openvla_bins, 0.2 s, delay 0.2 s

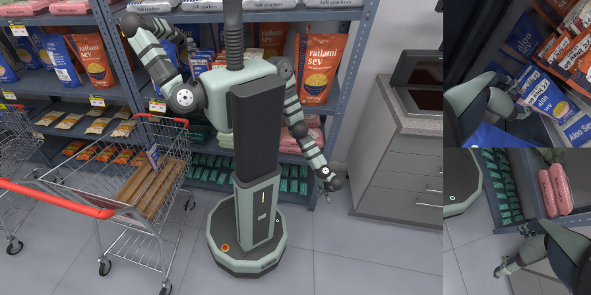R 540 250 1258, 28 79 55, -13 -54 83, 81, tips 13 -10 103, 18 89 104, 3 90 105, -11 90 102. L -158 -509 1288, 15 50 85, -21 86 -47, 38, tips 13 -14 104, 18 -65 106, 3 -65 105, -10 -65 102. Base. Camera 1631, -8 -74 -67

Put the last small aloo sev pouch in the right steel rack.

128 128 128 128 128 128 255 128 128 128 128 128 128 128 128 128 128 128 128 116 146 134 124 117 118 121 128 128 128 128 128 128 128 128 128 128 128 128 128 128 128
